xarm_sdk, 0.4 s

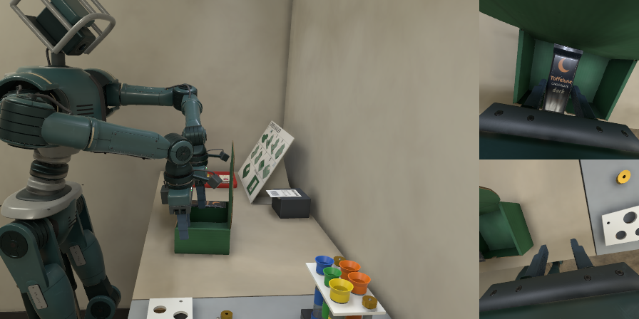R 460 -292 991, 7 17 -98, 10 -98 -17, 45. L 465 -8 958, 13 2 -99, 9 -100 0, 48. Base. Camera 617 -1209 1403, -3 97 -24, 100 5 5
right.set_servo_cartesian([460.0, -291.8, 991.5, -170.4, -5.1, 5.1])
right.set_gripper_position(345)
left.set_servo_cartesian([464.5, -8.1, 958.1, -179.8, -7.7, 5.4])
left.set_gripper_position(374)
base.move(0.0, 0.0, 0.0)

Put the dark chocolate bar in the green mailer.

right.set_servo_cartesian([460.0, -291.9, 991.3, -170.4, -5.1, 5.1])
left.set_servo_cartesian([480.1, -65.6, 948.7, -180.3, -7.6, 5.5])
left.set_gripper_position(351)
base.move(-0.1, -0.1, 0.0)
